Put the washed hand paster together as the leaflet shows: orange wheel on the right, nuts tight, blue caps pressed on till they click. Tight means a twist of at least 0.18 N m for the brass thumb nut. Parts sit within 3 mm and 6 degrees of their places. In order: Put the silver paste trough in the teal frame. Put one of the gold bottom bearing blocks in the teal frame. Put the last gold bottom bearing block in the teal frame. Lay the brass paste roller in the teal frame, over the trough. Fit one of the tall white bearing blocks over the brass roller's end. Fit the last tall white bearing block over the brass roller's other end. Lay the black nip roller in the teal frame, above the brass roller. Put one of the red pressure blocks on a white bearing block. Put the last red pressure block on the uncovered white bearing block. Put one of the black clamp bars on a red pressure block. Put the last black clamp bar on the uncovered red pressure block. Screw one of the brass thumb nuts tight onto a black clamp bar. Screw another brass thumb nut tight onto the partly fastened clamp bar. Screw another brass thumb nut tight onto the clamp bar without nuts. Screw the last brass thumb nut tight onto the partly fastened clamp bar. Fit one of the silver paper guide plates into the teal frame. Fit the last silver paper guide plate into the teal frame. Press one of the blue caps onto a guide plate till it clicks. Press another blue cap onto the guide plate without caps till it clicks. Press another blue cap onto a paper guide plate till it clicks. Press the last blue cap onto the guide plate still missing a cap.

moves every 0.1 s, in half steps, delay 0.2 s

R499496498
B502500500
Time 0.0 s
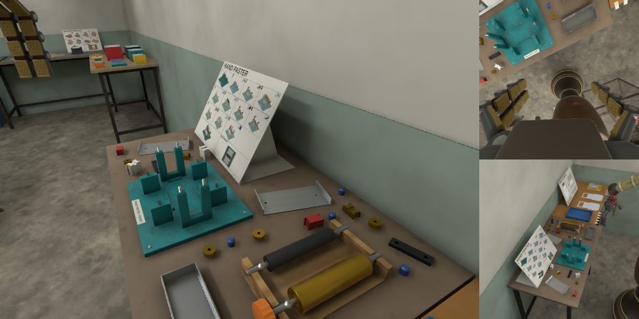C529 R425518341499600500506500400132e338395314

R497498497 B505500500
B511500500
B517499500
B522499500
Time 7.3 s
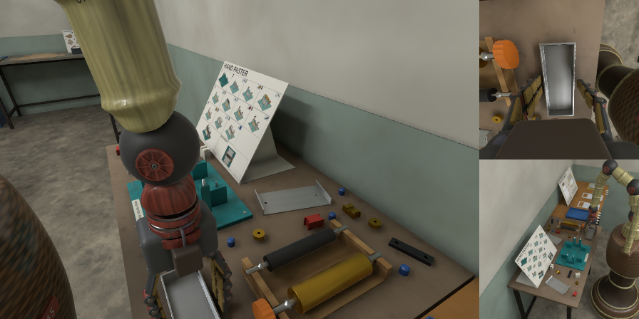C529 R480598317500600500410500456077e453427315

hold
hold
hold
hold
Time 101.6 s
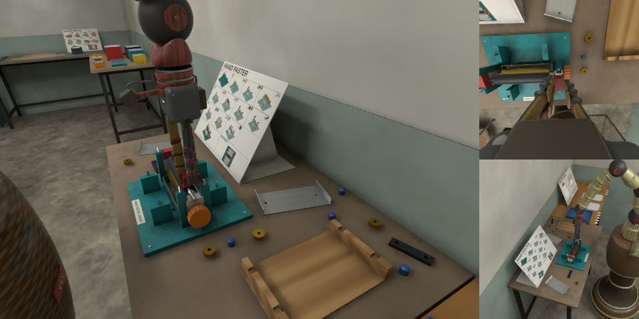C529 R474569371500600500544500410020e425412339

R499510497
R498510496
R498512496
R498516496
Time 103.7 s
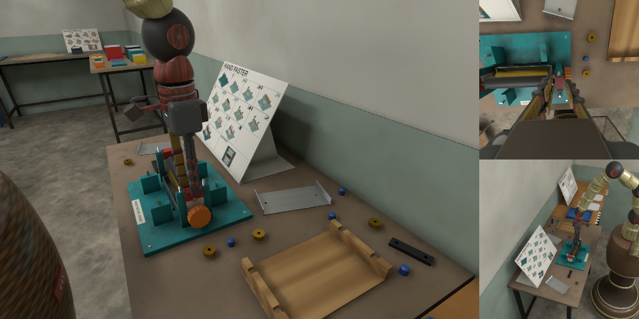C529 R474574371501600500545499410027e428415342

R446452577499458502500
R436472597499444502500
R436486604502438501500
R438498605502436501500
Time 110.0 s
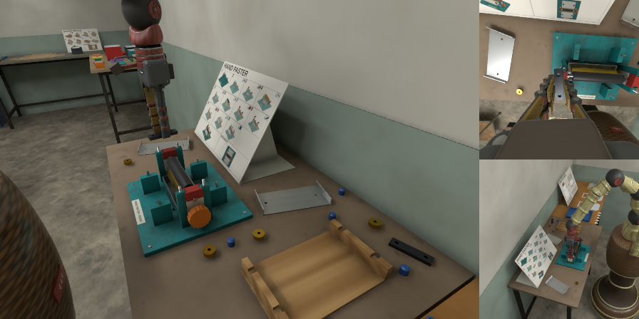C529 R450566420499600499551500414019e413416362

R500504496498506499500
R498498496501502498500
R499494497
hold
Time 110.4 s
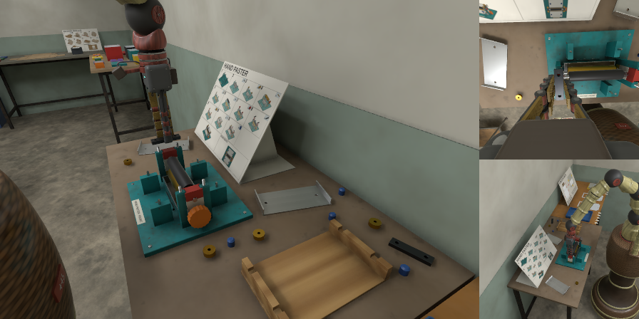C529 R451568419500600499544499410019e415417363

hold
hold
hold
hold
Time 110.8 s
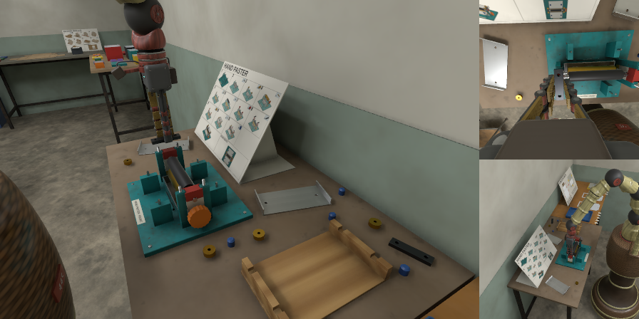C529 R451568418500600499544499410019e415416362

R498502499
R500506500499500502500
R500510500
R500508500
R499508497
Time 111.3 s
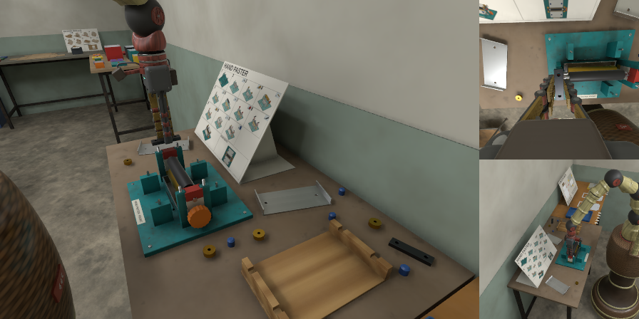C529 R451569419499600499544499410019e415417363

R498508496
R498510496
R498512496
R499510497
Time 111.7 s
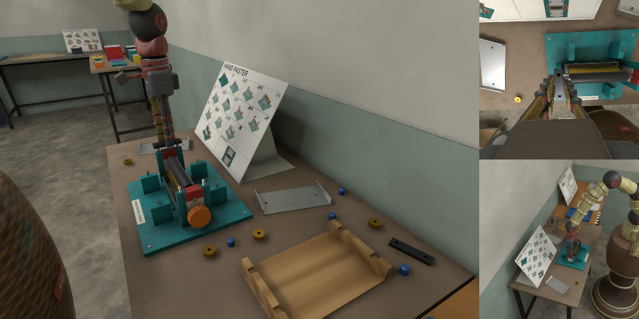C529 R451572419499600499544499410019e416419365

R499506497
hold
R499496497500498500510
R499496497500498500509
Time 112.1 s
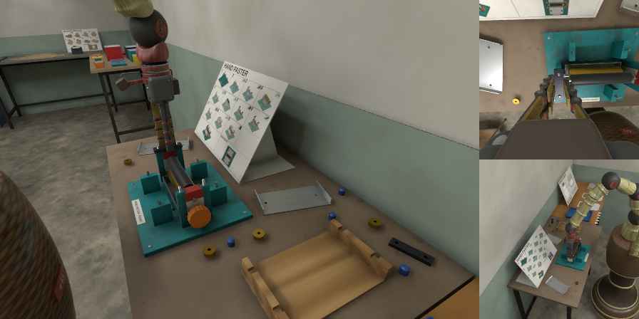C529 R451575419499600499544499410019e417421366

hold
hold
hold
hold
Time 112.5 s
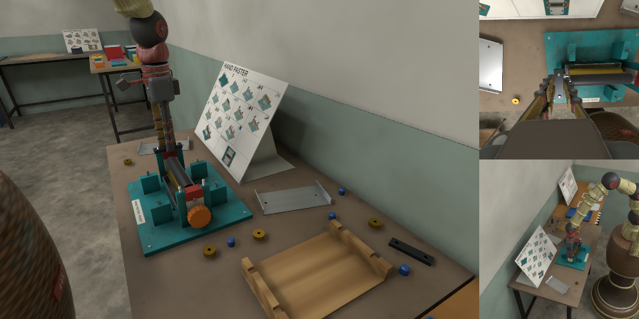C529 R451575419499600499545499411022e417421366

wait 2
R497486498
R500472496502500501508
R521462485502492501500
R547462470500484500500
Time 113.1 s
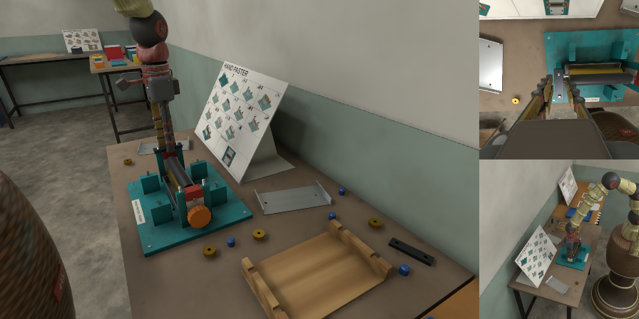C529 R451574419499600498545499411028e417420366

R570474459500476500500
R586486452500470500500
R592496446498466499500
R592500446499466497500
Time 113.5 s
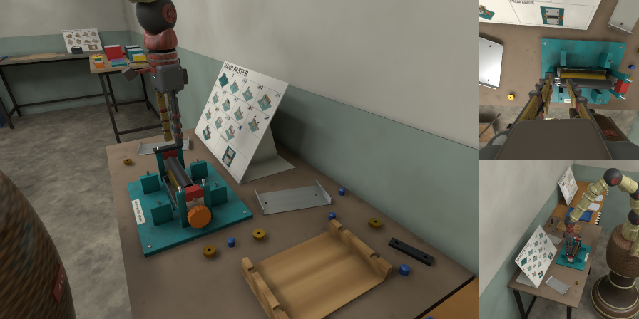C529 R460567414499600499554500416036e419417360

R591502448499464497500
R588502449499462497500
R587504450499462497500
R585506449498464499500
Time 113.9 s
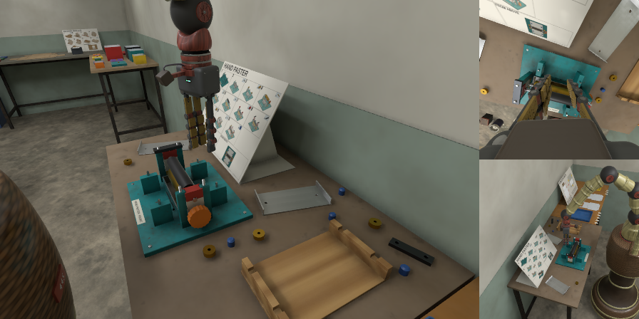C529 R481567402499600500574501433036e429419355

R584506451498464499500
R583508453501464498500
R582508454501462498500
R580508453499462497500
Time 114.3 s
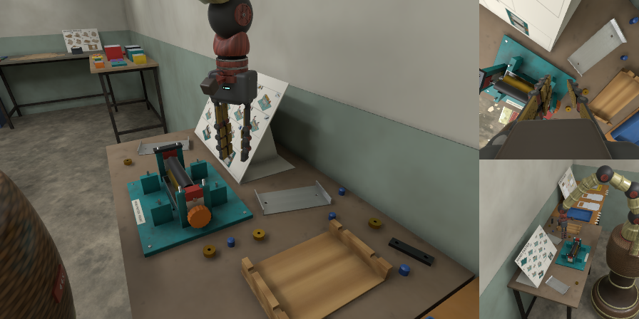C529 R499569392498600499590501456036e440423351

R580508453499464497500
R580510453499464497500
R582512454499462497500
R582512454499462497500
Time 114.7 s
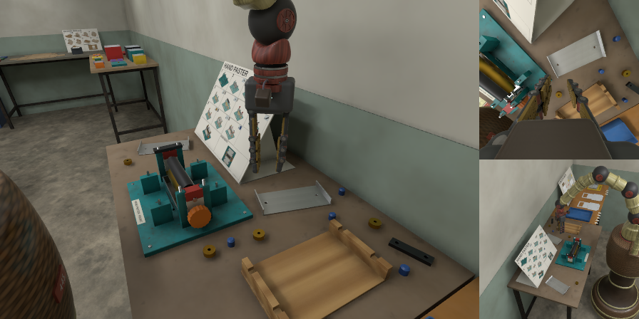C529 R517572382499600500598501482036e450428347

R582512454501464498500
R582512454501464498500
R583514453499464497500
R584514451499464497500
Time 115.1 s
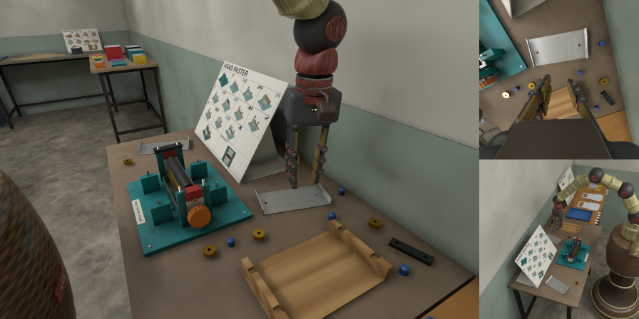C529 R536575372499600500599501511036e461436343

R584518451499464497500
R589520451499464497500
R589522451501464498500
R587524450501466498500
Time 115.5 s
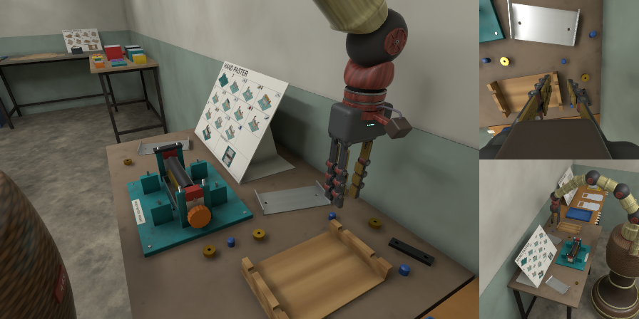C529 R554579362499600500593501537036e472447338

R577528456499470497500
R565528463499476497500
R550528472499482497500
R535526482500486496500
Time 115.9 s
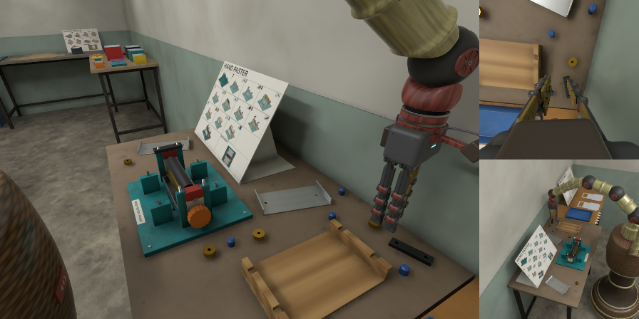C529 R573585351499600500580501560036e483463333

R518520490499490497500
R507512497
R500504500501498498500
hold
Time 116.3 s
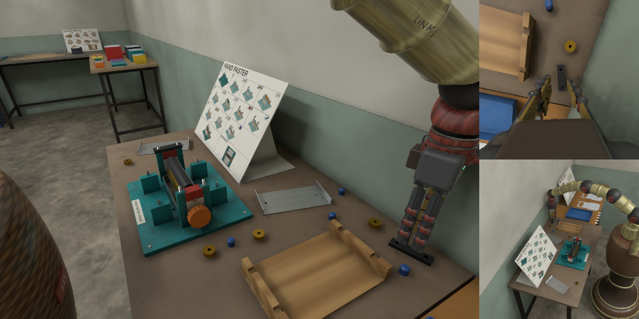C529 R581592347499600500573501569036e488474330

R496496500
hold
hold
hold
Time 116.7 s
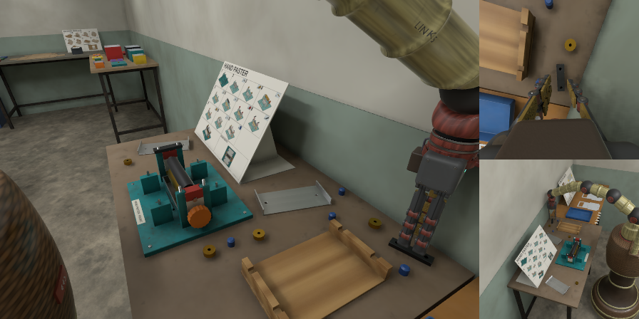C529 R582592346500600501572500569036e488475330

R496496502
R495496504
hold
hold
hold
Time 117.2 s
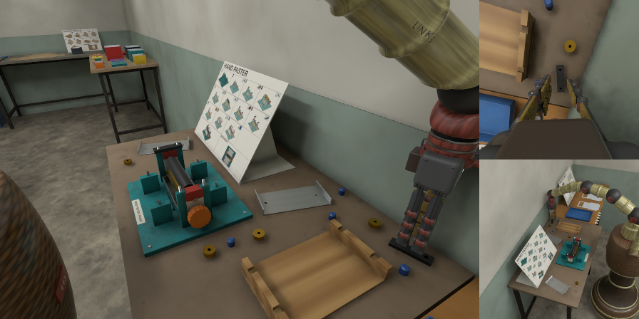C529 R581593347500600500572500569036e488475331

R500508500
R501520503
R501532503
R501530503
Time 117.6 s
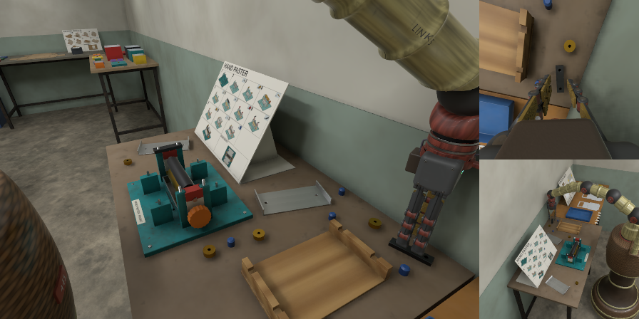C529 R582594347500600500572500569036e488475331

R497522501
R496512500
hold
hold
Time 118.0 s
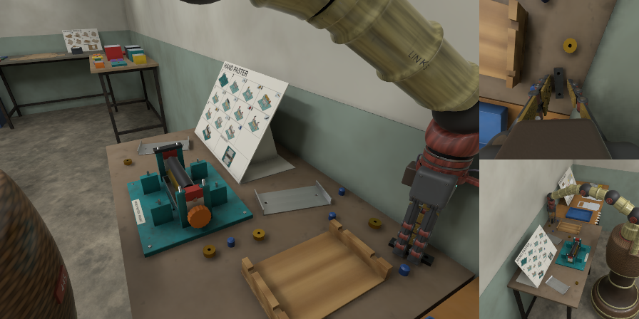C529 R582601348500600500572500569036e489481331

R498496499498502499473
hold
R497498501500500500500
hold
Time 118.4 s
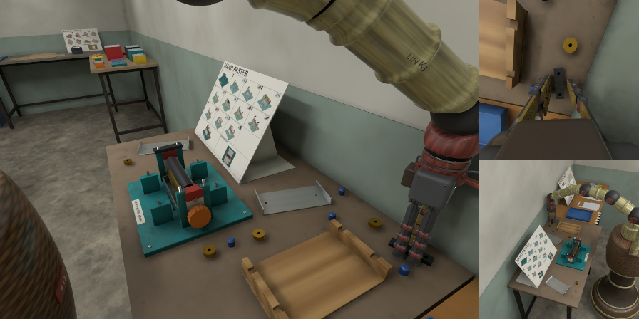C529 R582601348500600500573500569036e489482331

hold
hold
hold
hold
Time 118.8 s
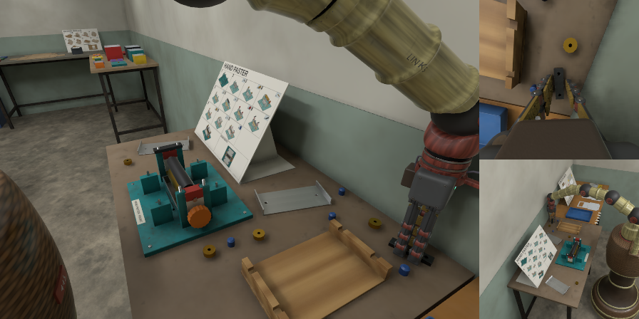C529 R582601348500600500573500569025e489482331

hold
hold
hold
hold
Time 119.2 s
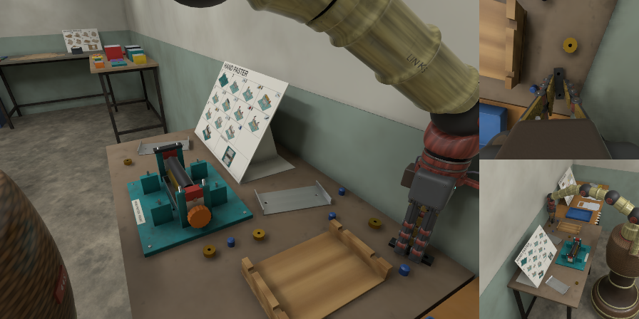C529 R582601348500600500573500569019e489482331

hold
hold
R497482501501502498500
R493466500500506500500
R482442503500514500500
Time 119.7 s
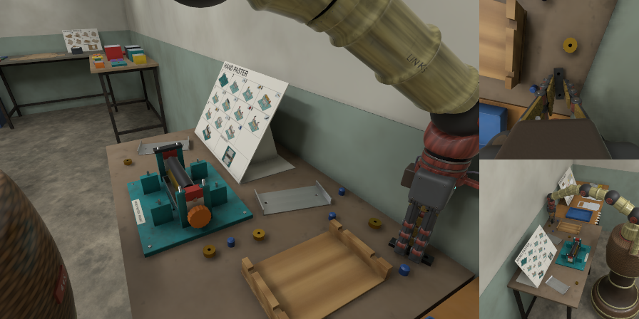C529 R582601348500600500573500569019e489482331

R464426506500526500500
R437416511500538500500
R412418517501546503500
R393430521501552503500
